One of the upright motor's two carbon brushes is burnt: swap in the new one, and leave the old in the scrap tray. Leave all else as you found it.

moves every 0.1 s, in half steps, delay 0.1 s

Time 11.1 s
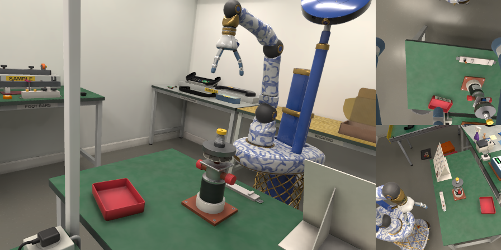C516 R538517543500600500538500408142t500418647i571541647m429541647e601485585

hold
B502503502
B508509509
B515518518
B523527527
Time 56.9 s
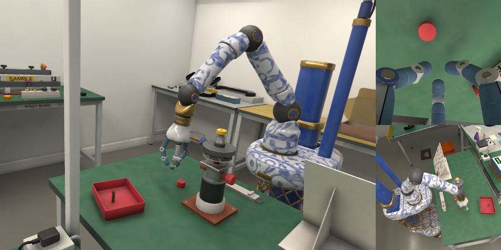C516 R497600466489599494419488443021t500481646i516509646m484509647e554483504

R602500542502524490500
R604500541504524491500
R602500541504522491500
R600500540504522491500
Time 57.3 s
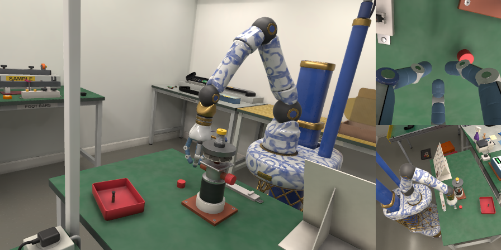C516 R519600475494600497410493457021t500481646i516509646m484509647e567474505

R595502537504522491500
R578502530503518493500
R552500520502512494500
R528500510502508496500
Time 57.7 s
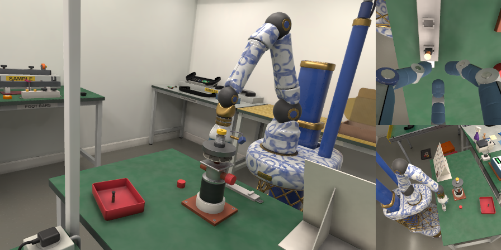C516 R538600483498600500404498471021t500481646i516509646m484509647e578469506

hold
hold
hold
R498514499500498500500
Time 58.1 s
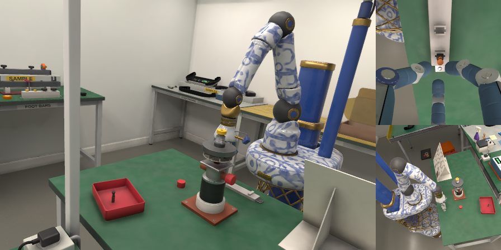C516 R542600484500600500403500475021t500481646i516509646m484509647e580468507

R499528497e466512499
R499534497
R499532497
R501528498
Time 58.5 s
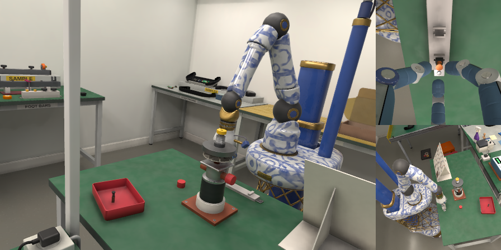C516 R542605484500600500404500474021t500481646i516509646m484509647e575470506

R500524500
R499516502
R500506500
hold
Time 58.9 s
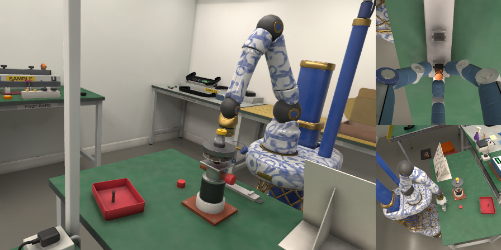C516 R542610484500600500404500474021t500481646i516509646m484509647e570473504

hold
Rt500502500i498499500m503499500
Rt500504500i496498500m505498500
Rt500504500m505497500
Rt500504500i496498500m505497500
